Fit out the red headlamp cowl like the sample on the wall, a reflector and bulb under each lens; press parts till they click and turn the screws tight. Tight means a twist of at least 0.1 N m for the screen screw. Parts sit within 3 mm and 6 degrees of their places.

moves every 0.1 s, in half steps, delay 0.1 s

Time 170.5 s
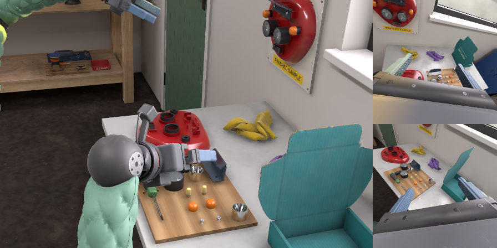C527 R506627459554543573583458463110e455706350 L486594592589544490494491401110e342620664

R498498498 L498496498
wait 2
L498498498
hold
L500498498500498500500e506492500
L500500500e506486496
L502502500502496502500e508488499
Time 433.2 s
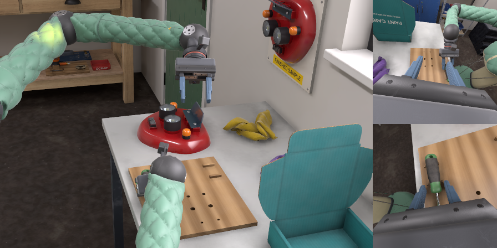C527 R485698531480571568596500528045e477671369 L514642556502552414400500497058e402626663

R498470498
R498446498
R500424494
R501410486
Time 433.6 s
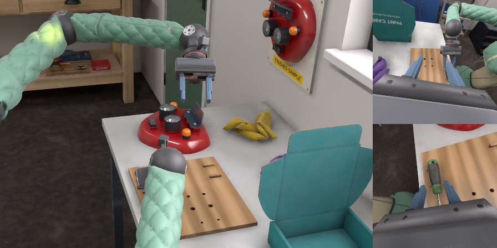C527 R485690530480571567596500528045e478668369 L514642556502552414400500497058e402626663

R504406476
R506412471e501458488
R504428476e499468488
R502446480e500478494
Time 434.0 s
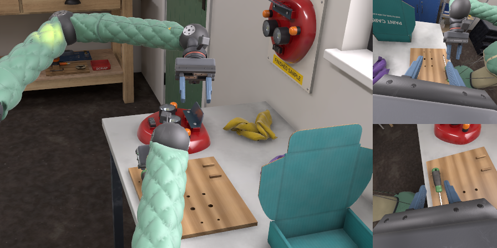C527 R487672526480571568596500528045e478658367 L513642556502552414400500497058e402626663

R501464486
R501480492
hold
R498496498
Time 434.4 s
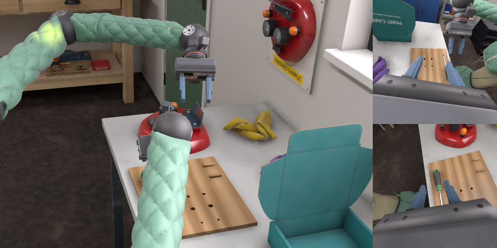C527 R487665523480571568596500528045e478654365 L514642556502552414400500497058e402626663

hold
hold
hold
hold
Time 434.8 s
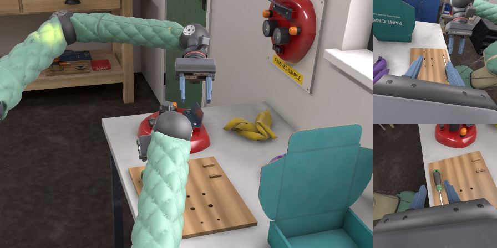C527 R487666523480571568596500528045e478654365 L514642556502552414400500497058e402626663

hold
hold
hold
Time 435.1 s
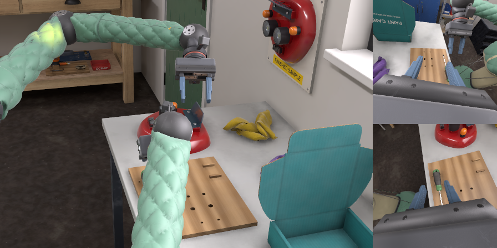C527 R487666523480571568596500528045e478654365 L514642556502552414400500497058e402626663

hold
hold
hold
hold
hold
hold
hold
R498496498
done
